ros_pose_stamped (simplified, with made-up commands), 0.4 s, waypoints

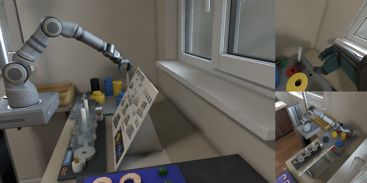R 574 292 196, -4 48 -88, 93 33 14, 32, tips 12 17 105, 18 62 105, 4 62 105. Base. Camera 484 -1009 449, 12 95 -29, 99 -14 -5
pose: {position: {x: 0.5742, y: 0.2923, z: 0.1956}, orientation: {x: -0.546, y: -0.800, z: -0.193, w: 0.156}}
gripper: {position: 0.0320}
thumb: {thumb_x: 0.0124, thumb_y: 0.0172, thumb_z: 0.1048}
index: {index_x: 0.0178, index_y: 0.0617, index_z: 0.1054}
middle: {middle_x: 0.0038, middle_y: 0.0619, middle_z: 0.1055}
base: {forward: 0.0000, left: 0.0000, turn_left: 0.000}

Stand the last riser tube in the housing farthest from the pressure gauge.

pose: {position: {x: 0.6050, y: 0.4398, z: 0.1692}, orientation: {x: -0.485, y: -0.860, z: -0.141, w: 0.072}}
gripper: {position: 0.0325}
thumb: {thumb_x: 0.0126, thumb_y: 0.0169, thumb_z: 0.1048}
middle: {middle_x: 0.0038, middle_y: 0.0624, middle_z: 0.1054}
